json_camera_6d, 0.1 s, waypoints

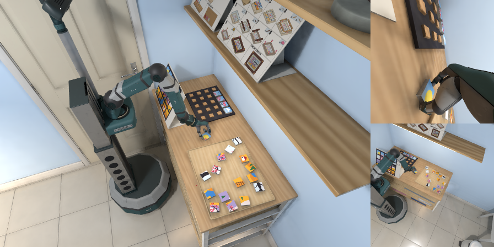R 145 80 1516, 35 87 34, 83 -46 33, 30, tips 15 14 124, 15 75 125, 7 44 70. Base. Camera 1227, -6 -65 -76
{"arm": {"position": [0.145, 0.080, 1.516], "rotation": [-0.441, -0.162, 0.883, 0.826, -0.458, 0.329], "gripper": 0.030, "thumb": [0.015, 0.014, 0.124], "index": [0.015, 0.075, 0.125], "middle": [0.007, 0.044, 0.070]}, "base": [0.000, 0.000, 0.000]}

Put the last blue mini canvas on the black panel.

{"arm": {"position": [0.147, 0.076, 1.518], "rotation": [-0.407, -0.289, 0.866, 0.871, -0.407, 0.274], "gripper": 0.016, "thumb": [0.015, 0.020, 0.124], "index": [0.016, 0.070, 0.125], "middle": [0.007, 0.044, 0.069]}, "base": [0.001, 0.000, 0.000]}
